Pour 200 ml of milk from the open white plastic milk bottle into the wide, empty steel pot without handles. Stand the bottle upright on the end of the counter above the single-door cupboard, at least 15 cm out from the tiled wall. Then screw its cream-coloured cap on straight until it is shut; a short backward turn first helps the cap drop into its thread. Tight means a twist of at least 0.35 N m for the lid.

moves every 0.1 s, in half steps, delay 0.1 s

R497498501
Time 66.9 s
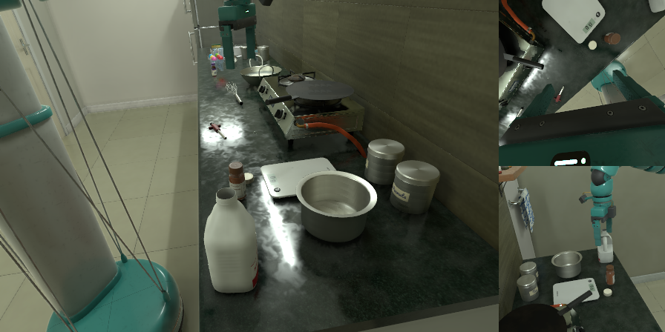C531 R492539446500600500458500409110e447475415

R504498495500498500500
R513500488503494499495
R529500472505488498500
R543502456506482496489
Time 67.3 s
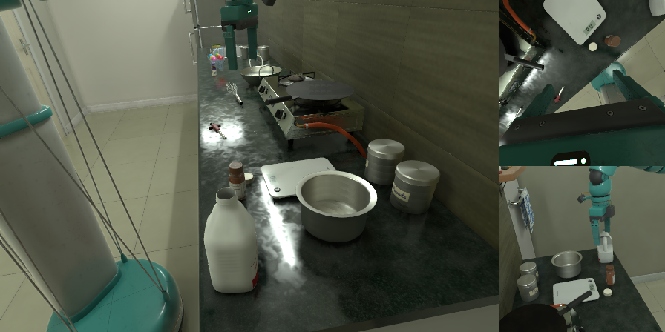C531 R494539444500600501461501408110e448475414

R559502442508476494500
R568504435510472495492
R565506436511474493500
R557508448512478491500
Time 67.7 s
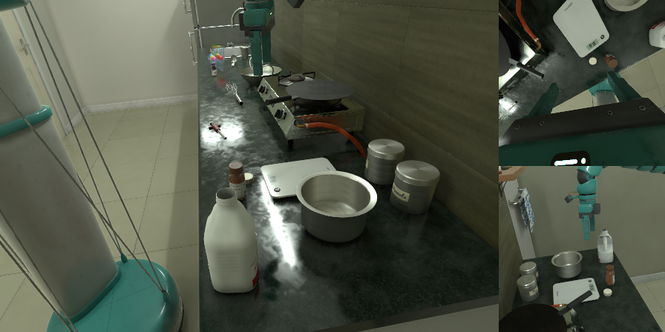C531 R509541429503600509480510403092e455475404

R547508457512482491500
R543512456514484490490
R544524448520486486500
R540534442522488485491
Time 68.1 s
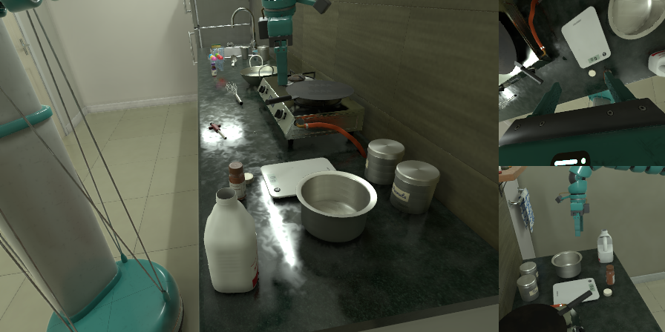C531 R518543421507598519492520402082e459476399

R525532447522492486500
R512526460517496487500
R506520466515498486493e485592452
R500526451518498485500
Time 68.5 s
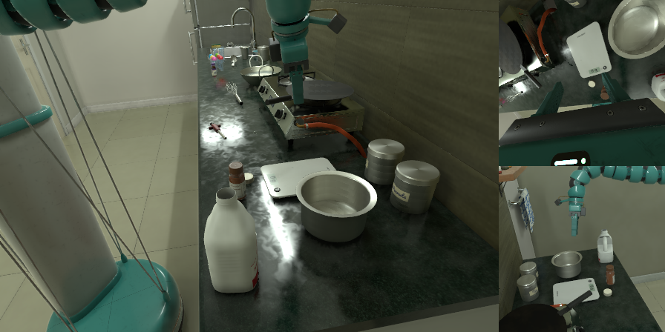C531 R523550410514593534500534406066e459489385

R497532431522496480500
R490532409519494477500
R478528405513490475500
R466524405504486476500
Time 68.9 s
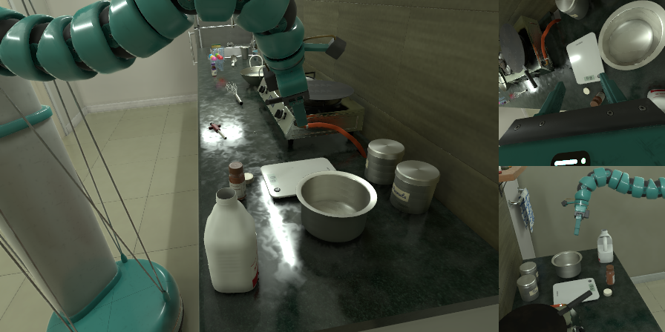C531 R521557392528584547511546412066e449513365

R456518408496482475500
R448514414489480477500
R440514419484480479500
R439510427479478482500
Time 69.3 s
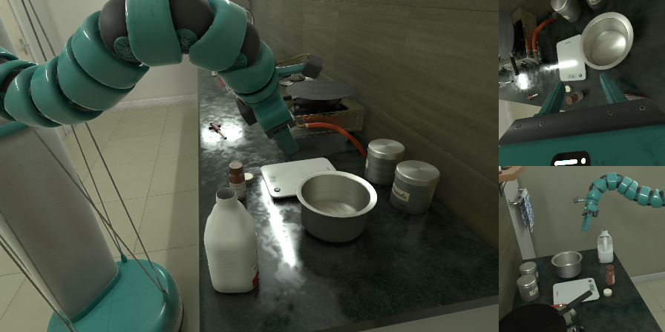C531 R512560375535582546528538412066e440524355

R439510434476478483500
R439506440476478485500
R437506444475478487500e444522461
R440504449474480489500e443514457
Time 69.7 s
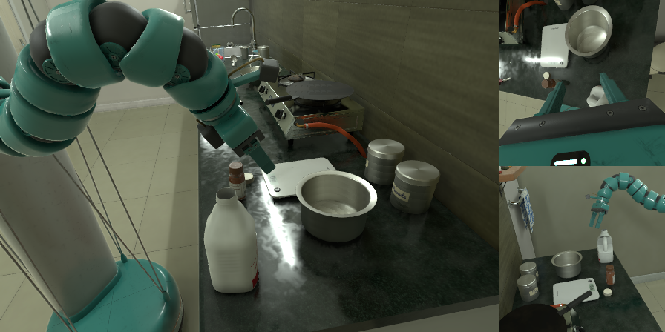C531 R499561360539584538545518413066e427532347

R445506457478482490500e446508453
R458504468483486494500e458500464
R473500480489490496500e473496475
R486500493492494497500e486498486
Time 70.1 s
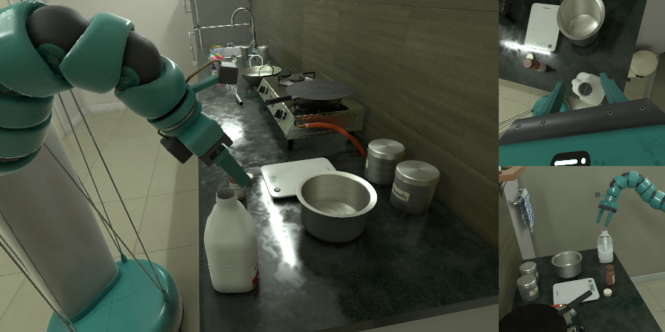C531 R488563351541586529557501418066e414534338

R492500497e497498490
R497498501
hold
hold
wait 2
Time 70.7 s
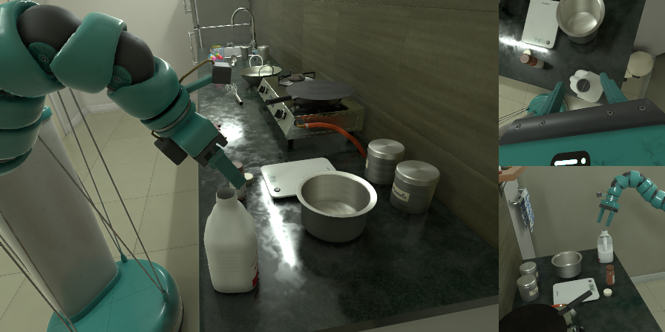C531 R487563351541586529557500418066e413534337

R499498504
hold
R499498504
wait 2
R499512504
R497526503e489504494
R496538505e482510496
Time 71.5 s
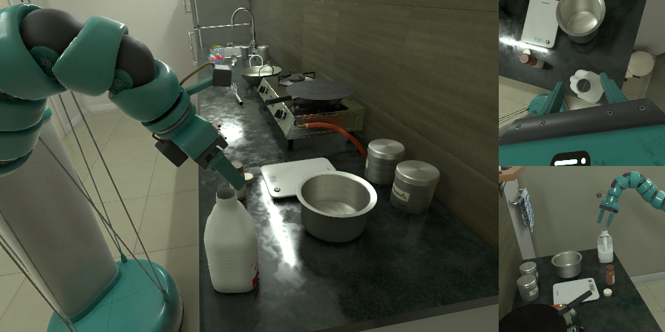C531 R487566351541587529558500418066e412535337

R499542504500500500500e484512498
R499540504
R499530502
R499516504
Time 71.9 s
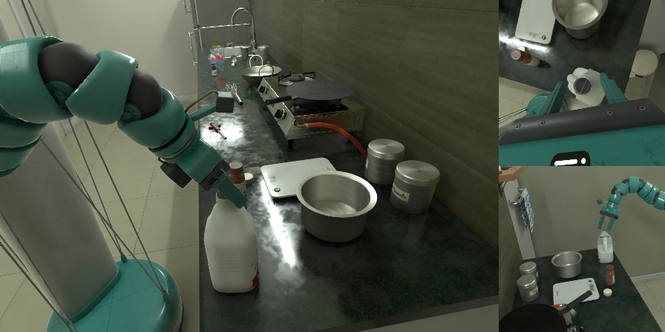C531 R487574351541587529558500418066e410538338

hold
hold
hold
R497500501500500500497
hold
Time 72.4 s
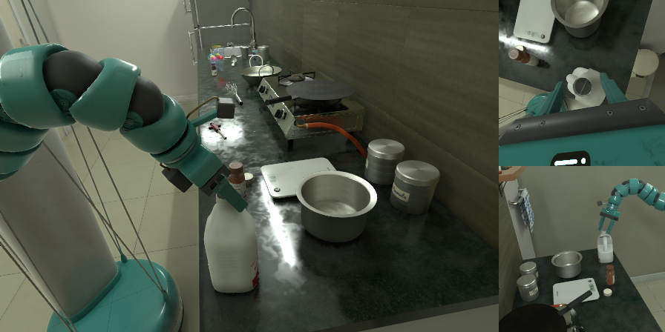C531 R487575351541587529558500418066e410538338

hold
hold
R499498504500500500497
hold
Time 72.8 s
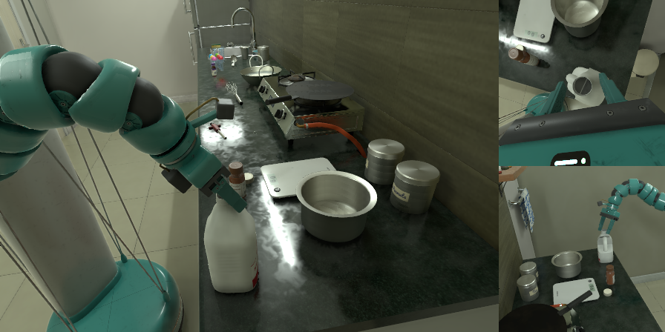C531 R487575351541587529558500418060e409538338

R499498502500500500497
hold
R499498504500500500497
R499498504
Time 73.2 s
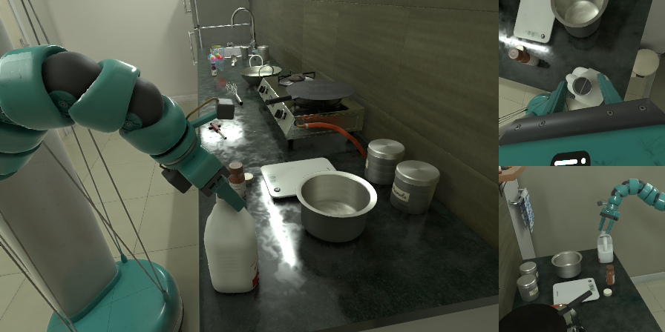C531 R487575351541586529558501418054e409538338

R499498502498500499497
hold
R499498504500500500497
hold
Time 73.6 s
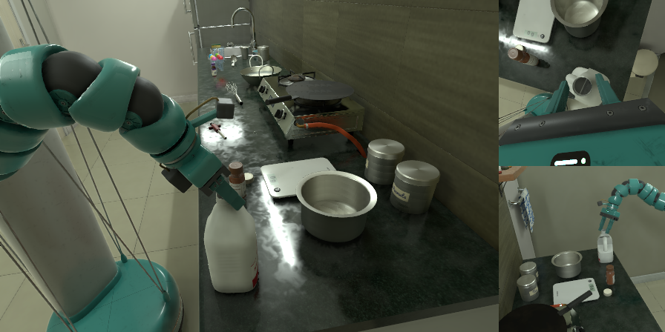C531 R487575351541587529558500418048e409538338

R499498502500500500497
hold
R499498504500500500497
hold
